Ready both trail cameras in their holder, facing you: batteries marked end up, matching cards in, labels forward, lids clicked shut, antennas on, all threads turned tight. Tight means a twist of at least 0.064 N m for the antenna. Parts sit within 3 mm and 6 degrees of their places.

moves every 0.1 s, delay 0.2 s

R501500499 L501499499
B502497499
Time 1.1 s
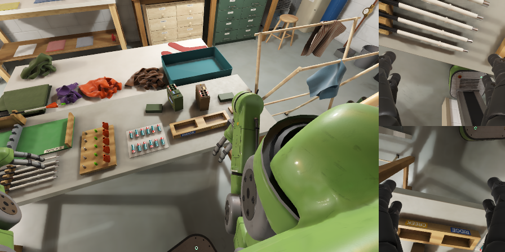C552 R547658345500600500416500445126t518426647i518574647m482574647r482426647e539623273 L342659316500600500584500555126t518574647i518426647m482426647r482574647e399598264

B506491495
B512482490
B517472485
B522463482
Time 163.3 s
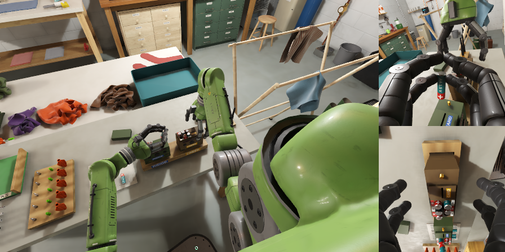C552 R510656370481598492540500408100t518442647i518558647m482558646r482442646e533613301 L479641354565507576572524435000t518509645i518495644m482487646r482513646e452636230

L526511511500487486500
L512507505499493494500
L503502500
hold
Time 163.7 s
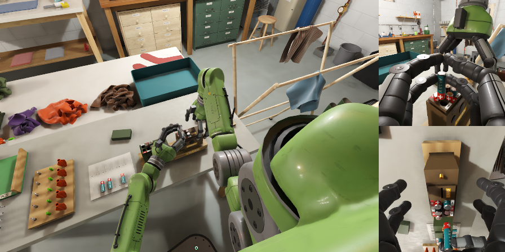C552 R510657370481598492540500408100t518442647i518558647m482558646r482442646e533613301 L492644358543491590590501457000t518509645i518495644m482487646r482513646e457641226

hold
hold
hold
R500499498 L500498498
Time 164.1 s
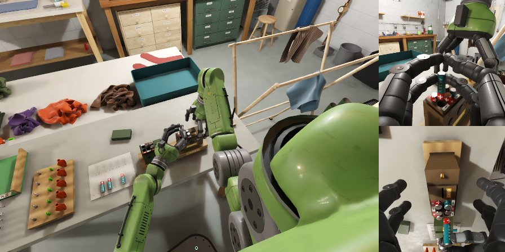C552 R510656370481598492540500408100t518442647i518558647m482558646r482442646e533613301 L493645359541491591591500459000t518509645i518495644m482487646r482513646e457641226

hold
R499498498
hold
hold
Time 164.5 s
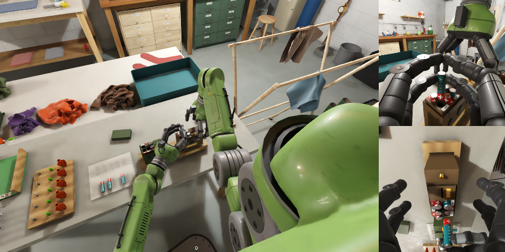C552 R510656370481598492540500408100t518442647i518558647m482558646r482442646e533613301 L493644358541491591591500459000t518509645i518495644m482487646r482513646e457641225

L499502498
L499505498
L500505498
L500504498
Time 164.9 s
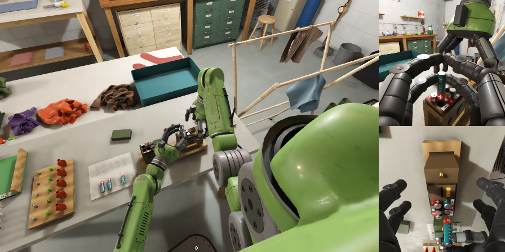C552 R510656370481598492540500408100t518442647i518558647m482558646r482442646e533613301 L493645358541491591591500459000t518509645i518495644m482487646r482513646e457641225

L500504498
L500503499
L500503499499500500500
L499503499
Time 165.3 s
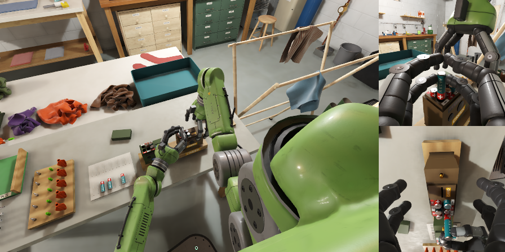C552 R510656370481598492540500408100t518442647i518558647m482558646r482442646e533613301 L493647358541491591591500459000t518509645i518495644m482487646r482513646e457642225

hold
L500500498
hold
hold
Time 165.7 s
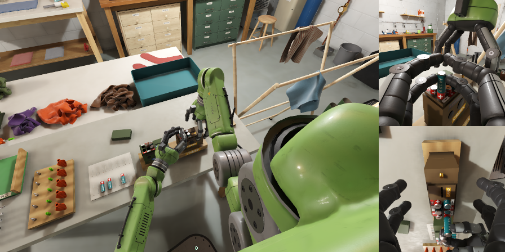C552 R510656370481598492540500408100t518442647i518558647m482558646r482442646e533613301 L493649358541492591591500459000t518509645i518495644m482487646r482513646e457642225

hold
Lt500502500i500498501m500505498r500495498
Lt500506501i500492502m500499499r500501499
Lt500508501i500488502m500496500r500504500
Lt500506501i500490502m500496500r500505500
Lm500496501r500504501
Lt500501501m500498501
